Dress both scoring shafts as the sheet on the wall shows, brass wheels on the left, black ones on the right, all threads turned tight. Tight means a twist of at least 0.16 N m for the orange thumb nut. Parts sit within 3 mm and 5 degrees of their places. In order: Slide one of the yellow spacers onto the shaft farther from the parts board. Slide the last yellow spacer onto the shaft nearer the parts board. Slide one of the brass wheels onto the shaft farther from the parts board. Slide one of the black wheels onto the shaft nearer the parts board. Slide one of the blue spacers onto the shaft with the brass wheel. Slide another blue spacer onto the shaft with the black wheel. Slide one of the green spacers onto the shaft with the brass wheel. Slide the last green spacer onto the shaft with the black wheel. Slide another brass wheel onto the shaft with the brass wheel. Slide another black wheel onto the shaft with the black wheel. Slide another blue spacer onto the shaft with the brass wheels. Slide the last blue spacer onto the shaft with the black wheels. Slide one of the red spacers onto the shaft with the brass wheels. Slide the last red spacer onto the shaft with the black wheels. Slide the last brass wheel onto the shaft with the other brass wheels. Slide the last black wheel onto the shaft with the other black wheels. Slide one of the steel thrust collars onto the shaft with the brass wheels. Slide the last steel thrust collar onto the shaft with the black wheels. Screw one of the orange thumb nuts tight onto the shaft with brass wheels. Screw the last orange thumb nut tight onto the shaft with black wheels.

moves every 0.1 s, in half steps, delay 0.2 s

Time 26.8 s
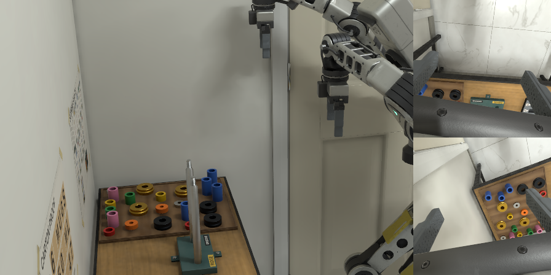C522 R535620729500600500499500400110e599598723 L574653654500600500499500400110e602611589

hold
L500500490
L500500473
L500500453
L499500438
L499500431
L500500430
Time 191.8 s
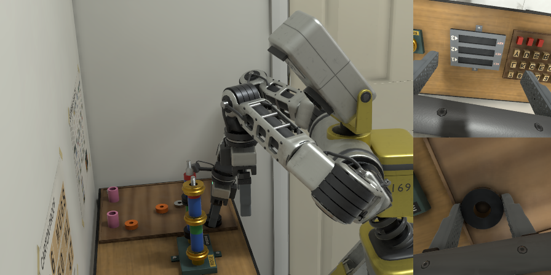C522 R491726668474597501501499600051e527647731 L511653555500600500502500400110e551622500

R499408498498498501500
R496396495500496500500
R494394489500494500500e515454496
R494394485500492500500
R492392483500490500500
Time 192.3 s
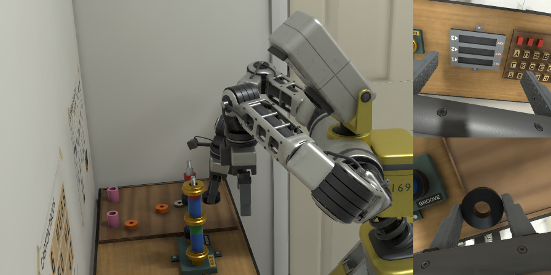C522 R491705667474597500499500600051e532640733 L511653555500600500502500400110e551622500

R492394483500490500500
R491394482500490500500
R491394482500490500500e500454477
R488398477500490500500e497452472
R481414457500490500500
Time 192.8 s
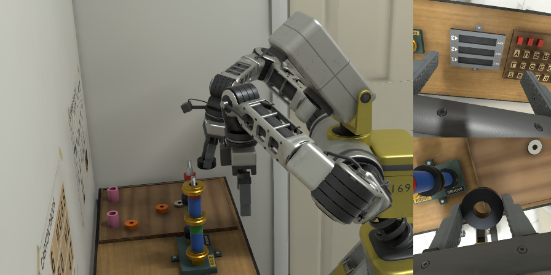C522 R489676663475597497489500599051e533629730 L511653555500600500502500400110e551622500

R472436439500492500500
R464466422501492502500
R462490416
R470502433498496501500
R481502457
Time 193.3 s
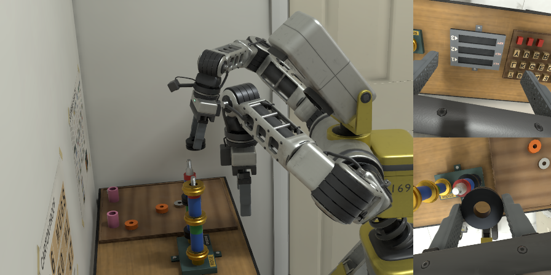C522 R482659647475597496481499598051e526618717 L511653555500600500502500400110e551622500

R491502482
hold
hold
hold
R501514502
R502532503
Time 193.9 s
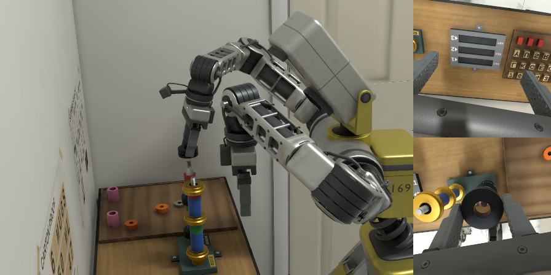C522 R478660639475597495480500598051e520616708 L511653555500600500502500400110e551622500

R501548502e496512508
R501552502e494512505
R500542500e494512505
R500530500e496510501
R501514502
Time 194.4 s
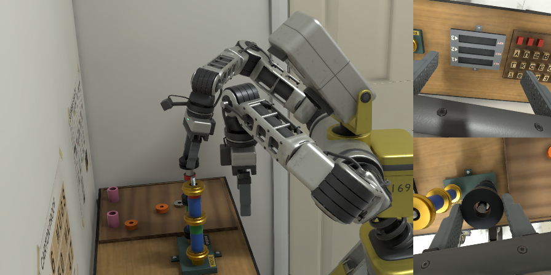C522 R478669640475597495480500598051e519619709 L511653555500600500502500400110e551622500

hold
R501498502
hold
R500500500502500499511
hold
hold
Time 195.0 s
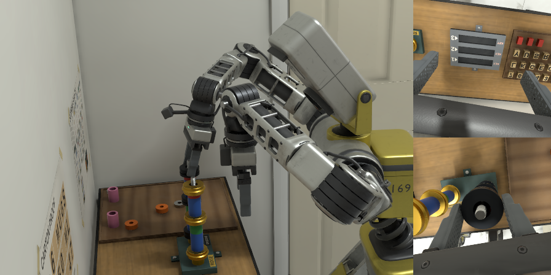C522 R478673640475597494480500598051e519620710 L511653555500600500502500400110e551622500

hold
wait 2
R500484500
R501464502
R499448506500500503500
R496442515498504504484
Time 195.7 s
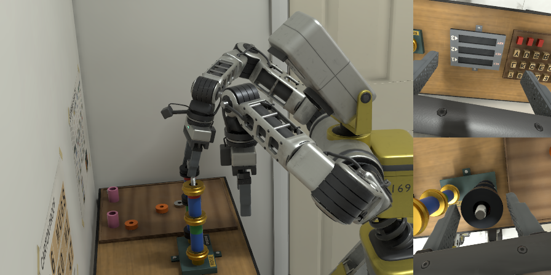C522 R478672640475597495480500598062e519620709 L511653555500600500502500400110e551622500

R491458542499512508500
R484482569499520516500
R479500588498526521500
R479512596498530521500e547522563
R479534593500530523500e543528558
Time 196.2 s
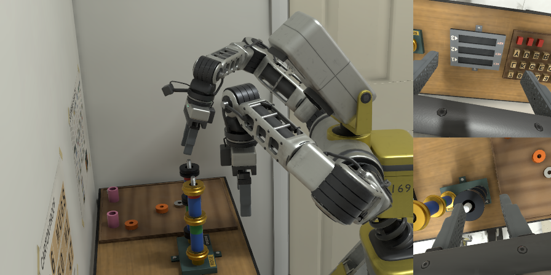C522 R476661648468595497488500599046e525618715 L511653555500600500502500400110e551622500

R481556584501528522500
R484574572503526520500
R485584564503524518500
R484588559505522516500
R485590561506522518500
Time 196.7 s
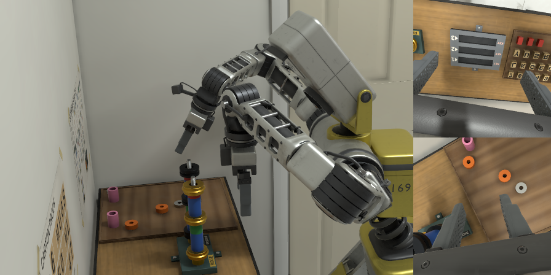C522 R471672672450586507515500599046e535627730 L511653555500600500502500400110e551622500

R487590560506522518500e508538517
R487588560505524516500
R486586558506522515500
R488582554506520515500e493552508
R491562542507516512500e495544506
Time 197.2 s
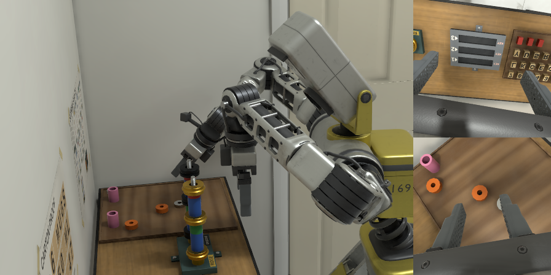C522 R467697688440577523536500593046e537639736 L511653555500600500502500400110e551622500

R495538526504510509500e496524501
R497516512
hold
hold
hold
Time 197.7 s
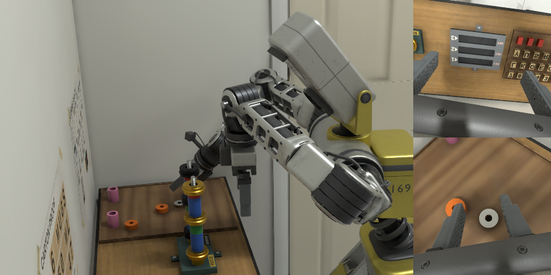C522 R465711698436569534547500588046e535648737 L511653555500600500502500400110e551622500

R500516500500502500500
R498534501
R500556500
R499564498
R500552500
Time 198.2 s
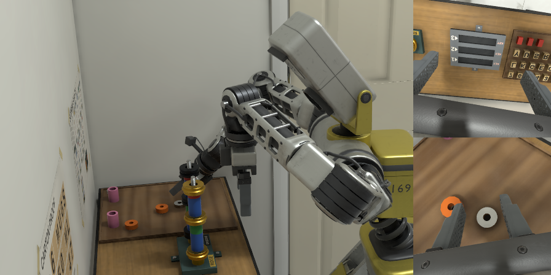C522 R465716698437569534548500588046e534649736 L511653555500600500502500400110e551622500

R500530500
R502512499
hold
hold
R500500500500500500477
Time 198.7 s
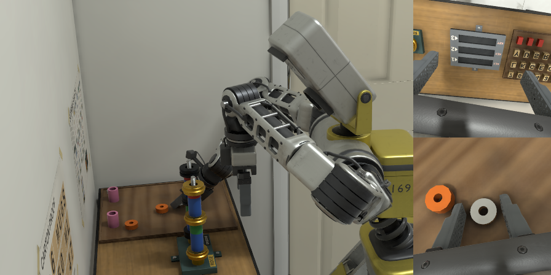C522 R465726698437569534548500588046e531654735 L511653555500600500502500400110e551622500

hold
hold
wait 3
R500484500
R500464500e509478506
R499436498
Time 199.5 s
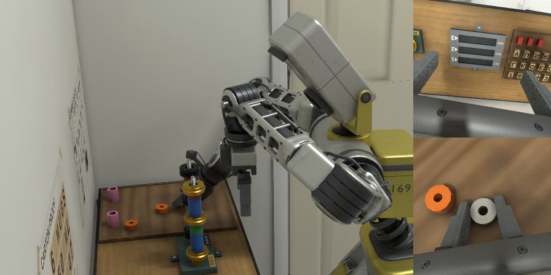C522 R465726698437569534548500588032e531654735 L511653555500600500502500400110e551622500

R500412493500496500500
R505406474502488499500
R510408453500482500500
R512414439500476500500e504464495
R513418430500472500500e500462493
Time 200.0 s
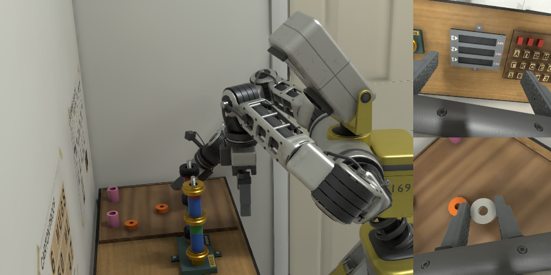C522 R465708695435570531544500590032e536647737 L511653555500600500502500400110e551622500

R513420428500472500500e495460486
R515420429500472500500
R513420430500472500500
R513420430500472500500
R515420429500472500500
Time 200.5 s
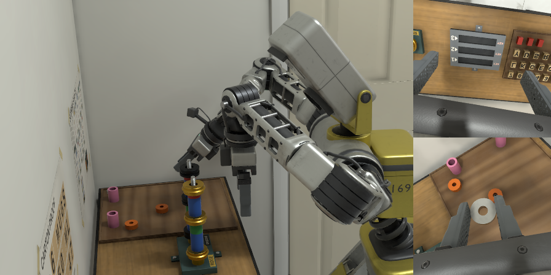C522 R469685677430570515520500598032e536637735 L511653555500600500502500400110e551622500

R513420428500472500500e492456476
R514426425500472500500e491452472
R515434419498474501500
R516460408498482501500
R517484400500490500500
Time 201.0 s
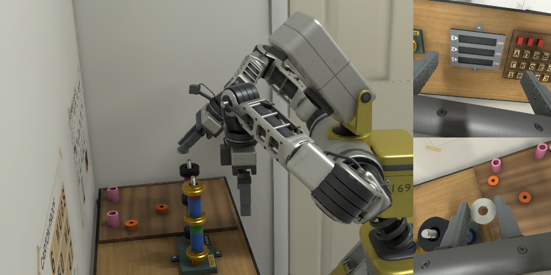C522 R473663657428570496494499600032e533626729 L511653555500600500502500400110e551622500

R517498395500492500500e454456415
R517502395500494500500e459460411
R516504398500494500500e463468408
R515506404e467476412
R512504429498496501500e478484434
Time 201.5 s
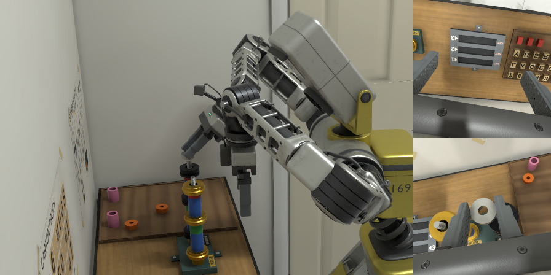C522 R478658630429570488483499599032e522614708 L511653555500600500502500400110e551622500

R508502454e489492461
R504500479e497496482
R501500494
hold
hold
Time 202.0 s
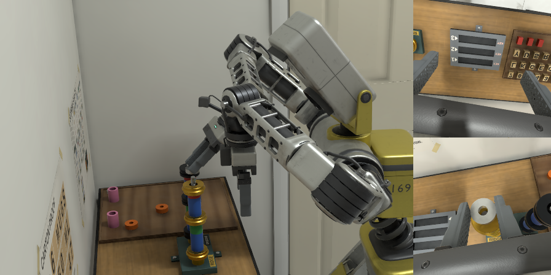C522 R481659613429569486480500598032e517610692 L511653555500600500502500400110e551622500

R500510500500498500500
R500518500
R500518500
R500516500
R500516500
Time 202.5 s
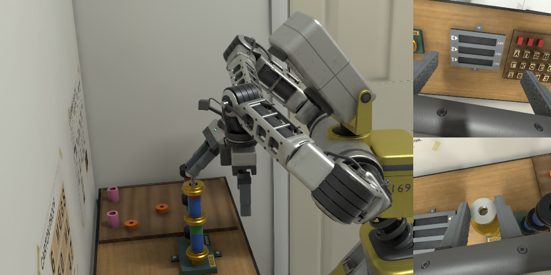C522 R480662613429569485479500598032e517611693 L511653555500600500502500400110e551622500

R500518500
R500520500
R500520500
R500514500
hold
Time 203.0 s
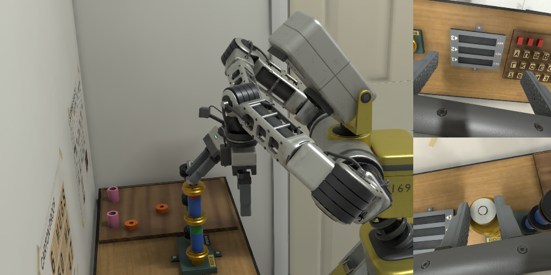C522 R480666613429569485479500598032e515613692 L511653555500600500502500400110e551622500

hold
R500500500500500500511
hold
hold
hold
hold
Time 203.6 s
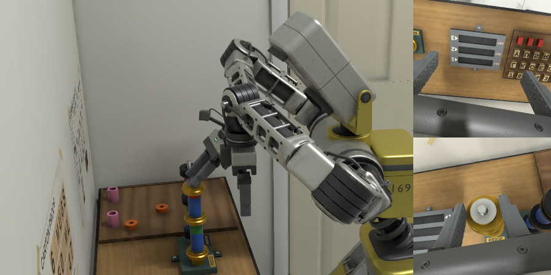C522 R480668613429569485479500598043e515613692 L511653555500600500502500400110e551622500

hold
R515490504501500494500
R532480509503500488500
R549470519503500480500
R557464533505502476497
R538472561506502478500e530496557
R510488587504502482500e531516582
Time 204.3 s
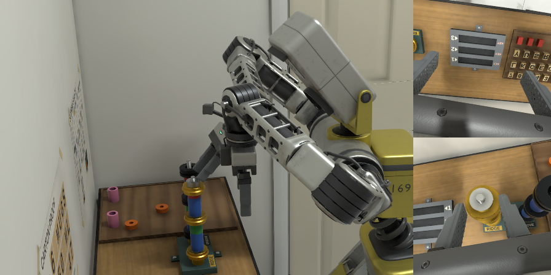C522 R487664615436575486479500598043e517611694 L511653555500600500502500400110e551622500

R491506604504504485500e532536596
R484518609503504488500e533548595
R479534606501504492500e537558590
R475548601e541562582
R472556596502502499500
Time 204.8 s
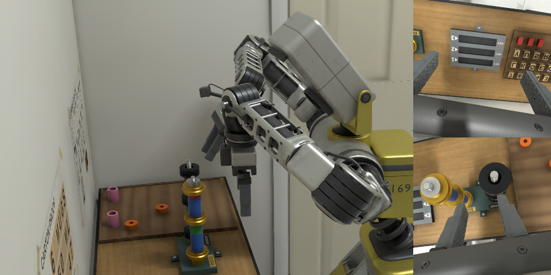C522 R490662639448585490482500598040e525617716 L511653555500600500502500400110e551622500

R468556591501502502500
R457554587500504503500
R444550582501504504500
R430546577500504507500
R421542571499504508500
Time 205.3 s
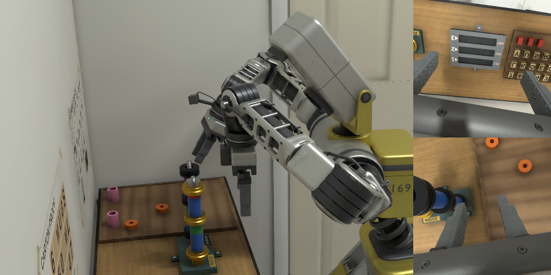C522 R481676664449585491484500599040e537635735 L511653555500600500502500400110e551622500

R417540567499506508500e510520510
R416538565500506510500
R413536565500504510500
R415536566499504508500
R413536565497504510500
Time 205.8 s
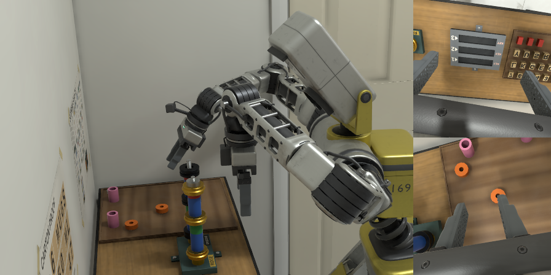C522 R460688684443582493488500599040e542644740 L511653555500600500502500400110e551622500

R413536565498504511500
R413536565500506510500
R414536562500506510500e462508479
R414536562498504511500
R413534565498504511500
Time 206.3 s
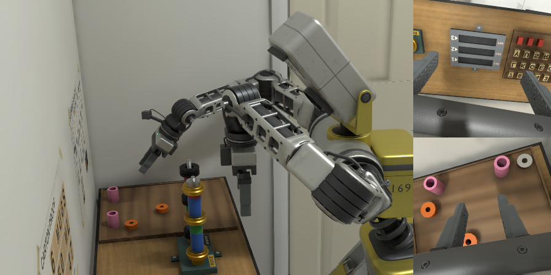C522 R437699702436577495492500600040e536649737 L511653555500600500502500400110e551622500

R415536563500504510500
R419532555500504510500
R437524542499504508500
R458514527499504506500
R477504510
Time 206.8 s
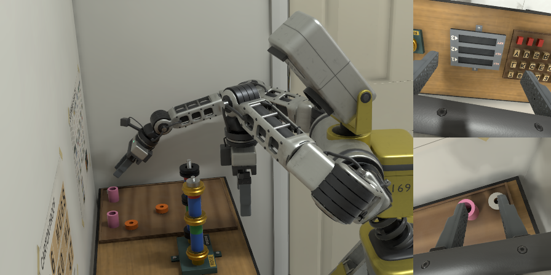C522 R415709720430572497495499600040e523655729 L511653555500600500502500400110e551622500

hold
R497498500
hold
hold
hold
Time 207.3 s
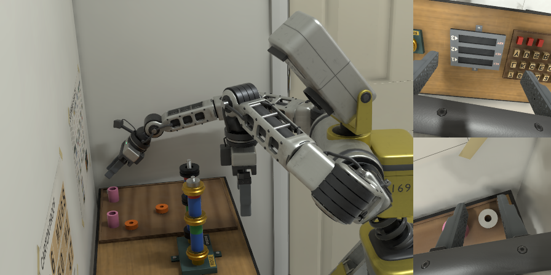C522 R409711724428570498497499600040e519658725 L511653555500600500502500400110e551622500

hold
R500514500
R500532500
R502554499
R502562499
R500550500
R500528500
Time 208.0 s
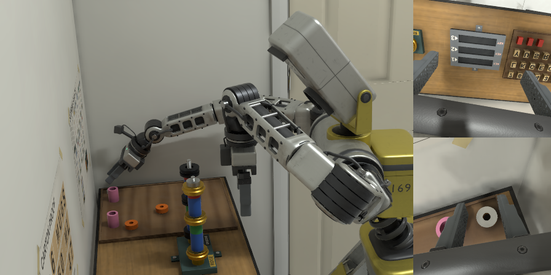C522 R409718724428570498497500600040e518661724 L511653555500600500502500400110e551622500

R500512500
hold
hold
R500500500500500500482
hold
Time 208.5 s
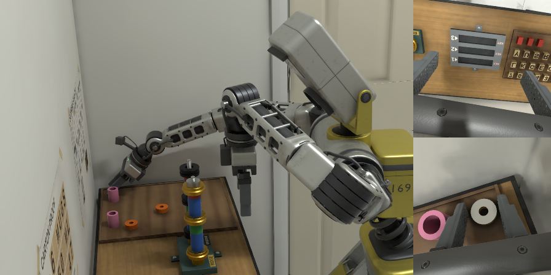C522 R409725724428570498497500600040e518665722 L511653555500600500502500400110e551622500

hold
hold
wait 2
R500484500
R500462500
R503432498
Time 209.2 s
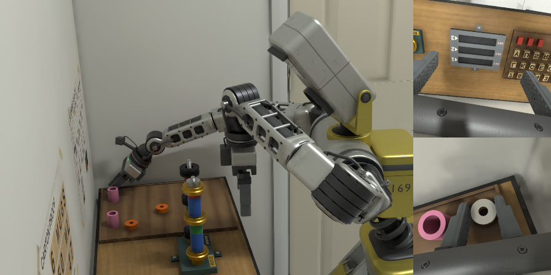C522 R409725724428570498497500600033e518665722 L511653555500600500502500400110e551622500

R507414492
R522416473500498500500e526446528 Le498500501
R540430450500496500500
R553442433500496500500
R558446427499496498500
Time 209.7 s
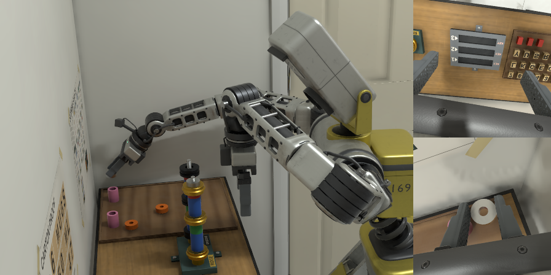C522 R411708721428570498496499600033e522655727 L511653555500600500502500400110e551622500

R561448425499494498500
R561450425500494500500
R558450424498494501500
R558448424
R560448423499496498500e512476503
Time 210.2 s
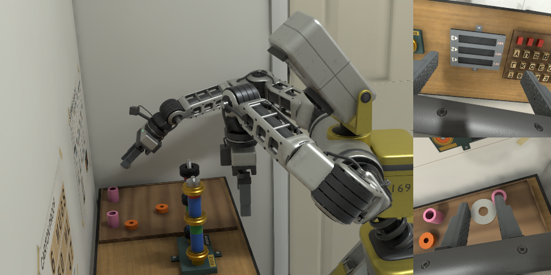C522 R427693702428569495492499600033e532647735 L511653555500600500502500400110e551622500

R560448423500494497500e506472498
R560448423500494500500e501476494
R560448423500494500500e500472493
R560448423e496470491
R560448423499496498500
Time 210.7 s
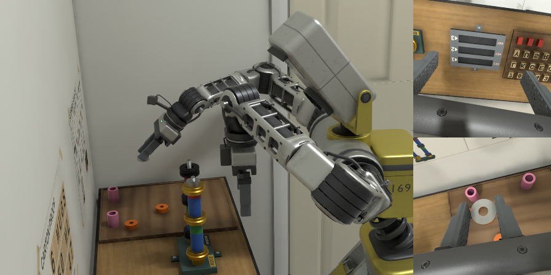C522 R443678681428569492488500599033e535641736 L511653555500600500502500400110e551622500

R558448424499494498500
R558448424500494500500
R561450425500494500500
R563456423e482450463
R561472422500496500500e479450458
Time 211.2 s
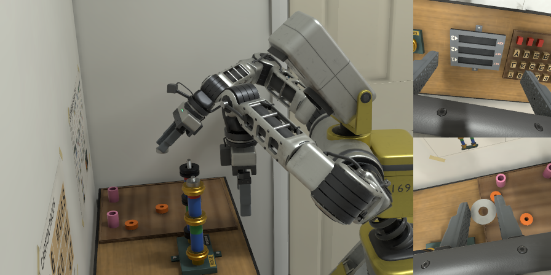C522 R460664661429569488484500599033e532633731 L511653555500600500502500400110e551622500

R560490423500496500500e477458455
R546500441499496498500
R530504463
R514504482
R504500495
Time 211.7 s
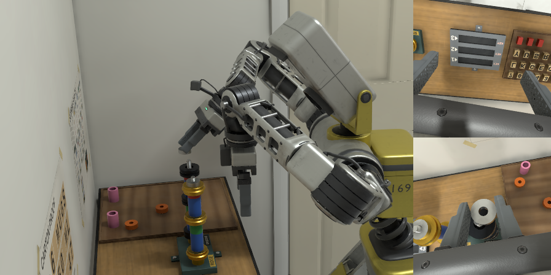C522 R476658641429569486480500598033e527621720 L511653555500600500502500400110e551622500

hold
hold
R498510501
R498520501
R498520501
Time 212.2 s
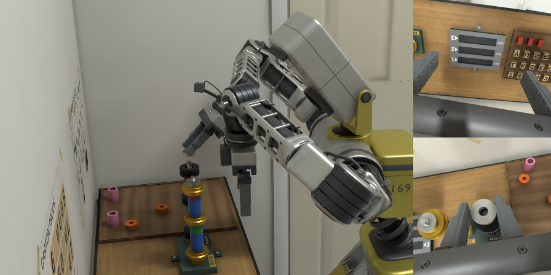C522 R477659639430570485480500598033e526620719 L511653555500600500502500400110e551622500

R497516500
R500516500
R500518500
R500520500
R500520500
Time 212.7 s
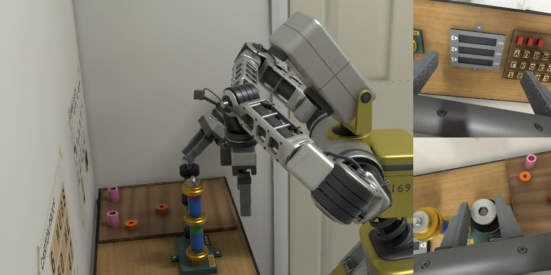C522 R477664639430570485480500598033e525622719 L511653555500600500502500400110e551622500

R502514499
hold
R500500500
hold
R500500500500500500511
hold
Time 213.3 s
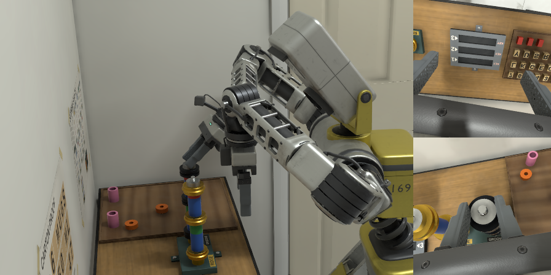C522 R477667639430570485480500598033e523624719 L511653555500600500502500400110e551622500

hold
hold
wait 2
R498484501
R495470504
R484466515500504497500e514486505
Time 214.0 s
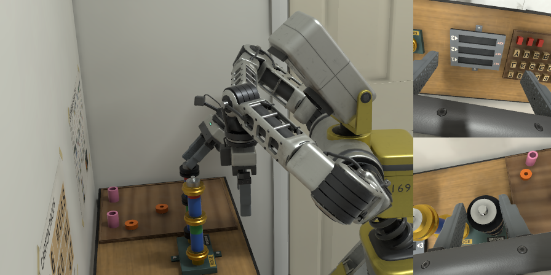C522 R477667639430570485480500598044e523624719 L511653555500600500502500400110e551622500

R469474528501508494506
R447492547503512490500
R432514556502514489500
R430544550503514490500
R438570537501512492500
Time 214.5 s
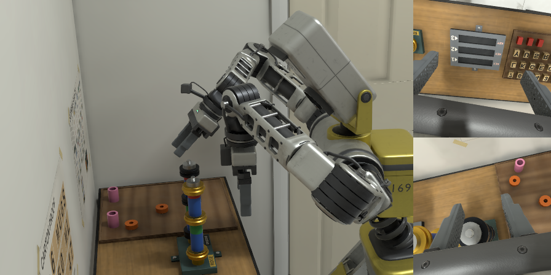C522 R468661647433573491486500599050e526623721 L511653555500600500502500400110e551622500

R442584529501510494500
R445586526501508494500e478532494
R446586525501508494500e477530490
R445586523499510496500e475534486
R444586525499510496500e474538485
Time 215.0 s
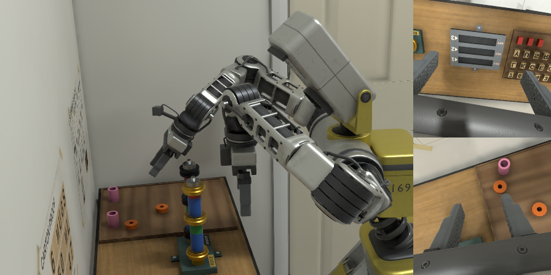C522 R451681656438579498496500600050e521632721 L511653555500600500502500400110e551622500

R444586525500508493500e474536482
R448584524500508493500
R451578521499508496500
R462558516500506497500
R474536509
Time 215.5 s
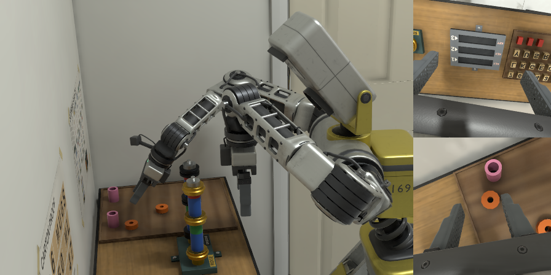C522 R436705663443582503505500600050e513642716 L511653555500600500502500400110e551622500

R488516504
hold
hold
hold
R502514499
R502532499
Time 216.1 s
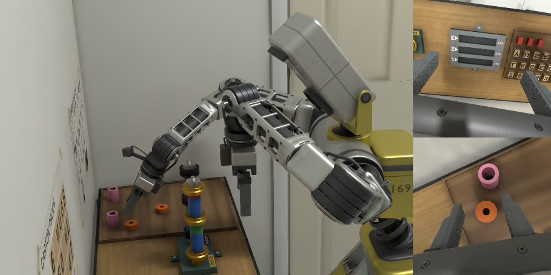C522 R432712665444583504507499600050e511647713 L511653555500600500502500400110e551622500

R502552499
R502562499499502498500
R503550500
R500528500
R500510500
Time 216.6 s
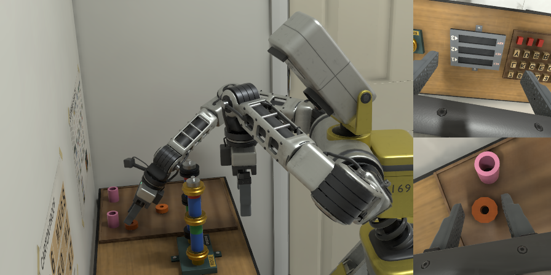C522 R432722665445583504507500600050e509652712 L511653555500600500502500400110e551622500

R500504500
Re499496498
R500500500500500500477
hold
hold
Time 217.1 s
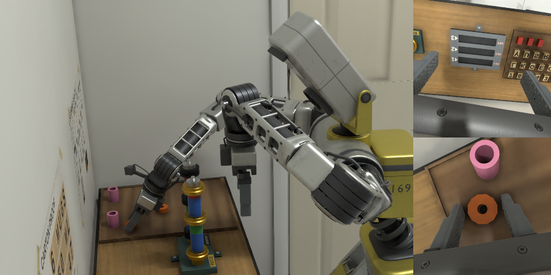C522 R432726665445583504508500600050e509654712 L511653555500600500502500400110e551622500

hold
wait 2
R500484500
R500462500
R500428500500498500500
R503406498500494500500e515452514
